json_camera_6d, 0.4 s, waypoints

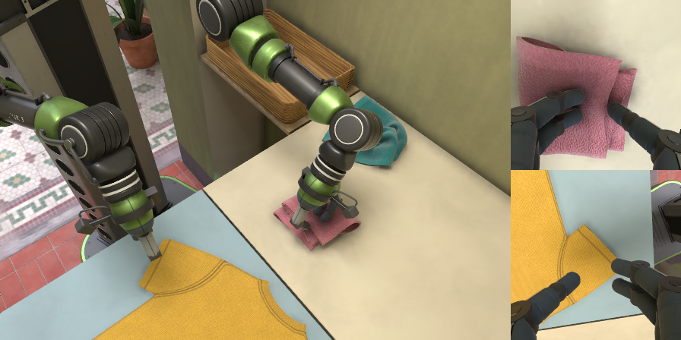R -194 129 738, 0 61 80, -53 -67 51, 32, tips 0 -25 146, 12 24 147, -12 24 146. L 120 101 851, 2 60 80, -78 51 -36, 24, tips 0 21 145, 12 -20 146, -12 -21 146. Base. Camera 776, 0 -61 -79
{"right": {"position": [-0.194, 0.129, 0.738], "rotation": [-0.846, 0.426, -0.320, -0.533, -0.672, 0.515], "gripper": 0.032, "thumb": [0.000, -0.025, 0.146], "index": [0.012, 0.024, 0.147], "middle": [-0.012, 0.024, 0.146]}, "left": {"position": [0.120, 0.101, 0.851], "rotation": [0.622, 0.621, -0.478, -0.783, 0.507, -0.360], "gripper": 0.024, "thumb": [0.000, 0.021, 0.145], "index": [0.012, -0.020, 0.146], "middle": [-0.012, -0.021, 0.146]}, "base": [0.000, 0.000, 0.000]}

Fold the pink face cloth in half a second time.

{"right": {"position": [-0.194, 0.129, 0.738], "rotation": [-0.846, 0.427, -0.319, -0.533, -0.672, 0.515], "gripper": 0.033, "thumb": [0.000, -0.025, 0.146], "index": [0.012, 0.025, 0.147], "middle": [-0.012, 0.024, 0.146]}, "left": {"position": [0.120, 0.101, 0.851], "rotation": [0.621, 0.621, -0.478, -0.783, 0.507, -0.360], "gripper": 0.018, "thumb": [0.000, 0.019, 0.145], "index": [0.012, -0.017, 0.146], "middle": [-0.012, -0.017, 0.147]}, "base": [0.000, 0.000, 0.000]}
